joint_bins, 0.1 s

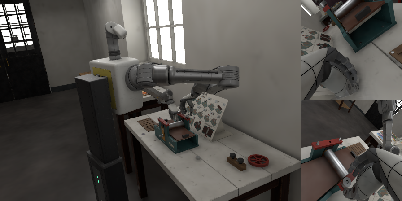R joints 67 61 -87 106 -68 41 121, 472 -108 205, 0 0 -100, -15 99 0, 38, tips 14 23 134, 25 78 135, 7 78 135, -12 78 131. L joints 57 42 -94 57 -41 52 71, 597 177 17, -1 0 -100, 25 97 -1, 18, tips 16 -34 133, 25 -69 135, 7 -68 135, -11 -64 132. Torso joints 854. Base. Camera -576 -1170 794, 55 77 -31, 79 -61 -11

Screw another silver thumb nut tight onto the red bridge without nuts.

127 130 130 128 131 131 122 93 128 128 128 128 128 128 128 128 128 128 128 128 130 130 128 132 127 127 131 9 128 128 128 128 128 128 128 128 128 128 128 128 128 128 128 128
